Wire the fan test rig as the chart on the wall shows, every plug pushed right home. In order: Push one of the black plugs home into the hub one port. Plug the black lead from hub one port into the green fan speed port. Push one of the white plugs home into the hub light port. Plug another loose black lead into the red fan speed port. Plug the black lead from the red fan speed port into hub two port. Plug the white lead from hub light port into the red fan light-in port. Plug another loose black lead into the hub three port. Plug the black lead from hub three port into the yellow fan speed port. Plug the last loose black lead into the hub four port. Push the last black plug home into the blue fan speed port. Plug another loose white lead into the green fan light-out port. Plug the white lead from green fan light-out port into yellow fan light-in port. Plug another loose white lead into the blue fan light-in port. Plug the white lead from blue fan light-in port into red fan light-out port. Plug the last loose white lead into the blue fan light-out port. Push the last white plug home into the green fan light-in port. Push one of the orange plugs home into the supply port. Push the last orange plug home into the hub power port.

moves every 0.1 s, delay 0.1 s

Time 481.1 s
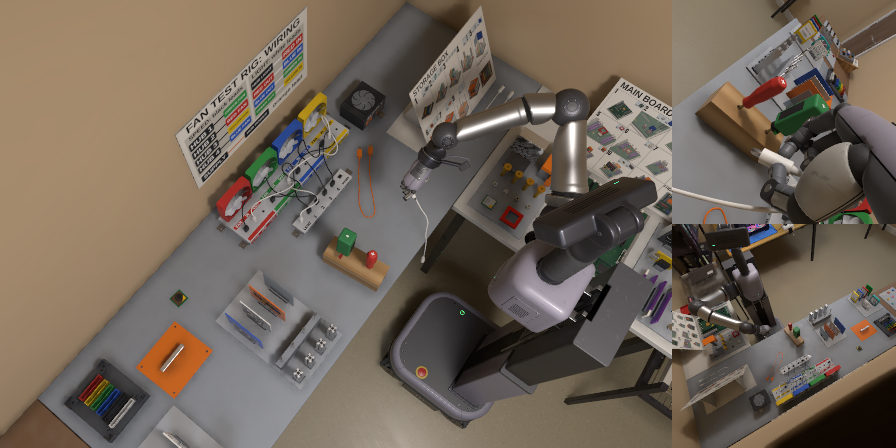C569 R567846413491600504436497423000t514532590i515551592m506538552r492537547e651780439

R504451503513498517500
R502465502509499513500
Rt506527476i509469468
R500492500t505524481i508471473m500500499r500500499
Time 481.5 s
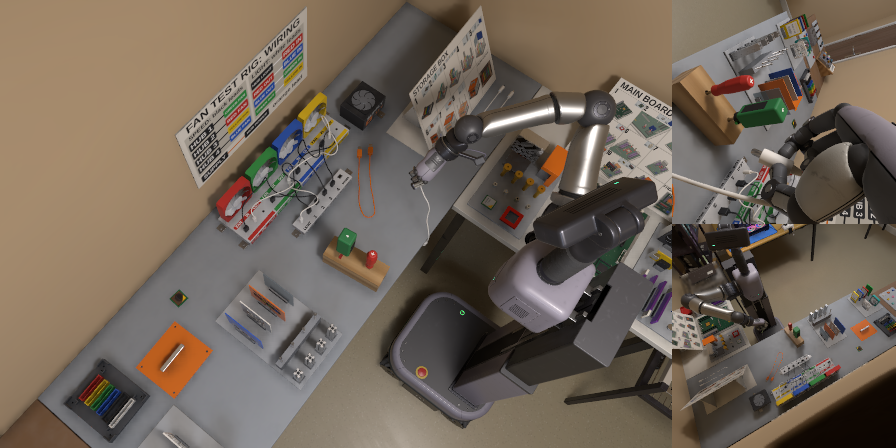C569 R568830415472594518438497422000t514532590i515551592m506538552r492537547e664775435

Rt505520485i507473477m500500498r500501498
Rt504517489i506476482
Rt503513492i505479486r500500499
Rt503514491m500500501r500500501
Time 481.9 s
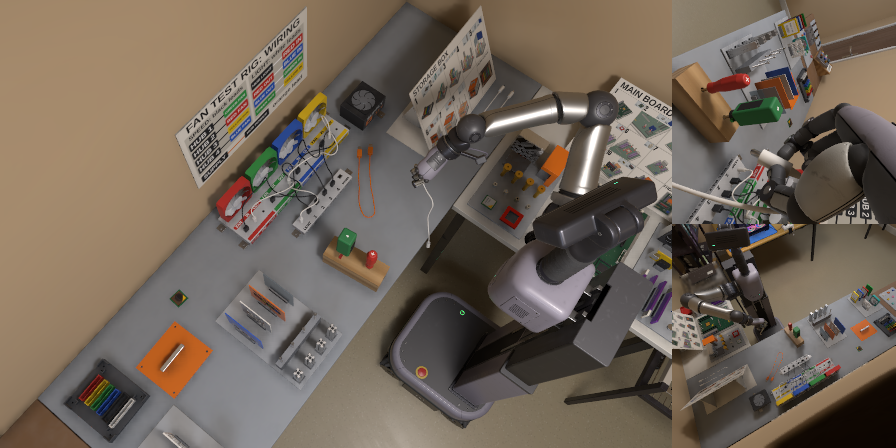C569 R568829415471594519438497422001t514530591i515549592m506538550r492537545e665775435

hold
hold
B504501500
Rt502517490i504483487m500499501r500499500 B515504500
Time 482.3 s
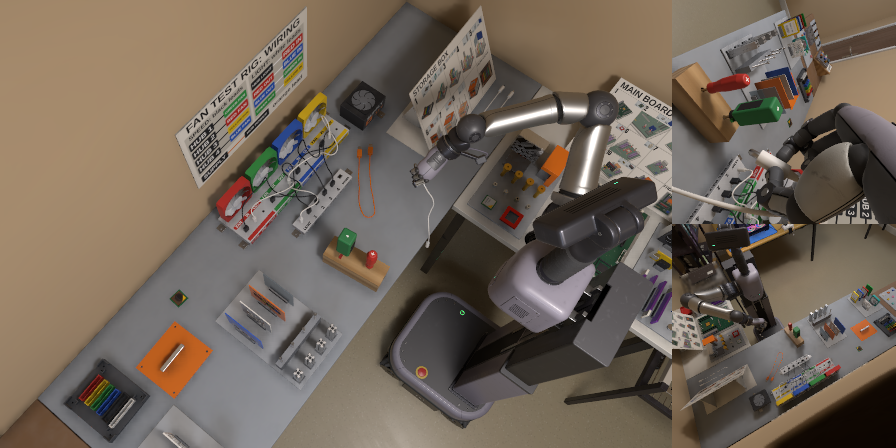C569 R568829415471594519438497422002t515529591i515547592m506538551r492537546e665775435

R498500499 B530508500
B543511500
B552513500
B554514500
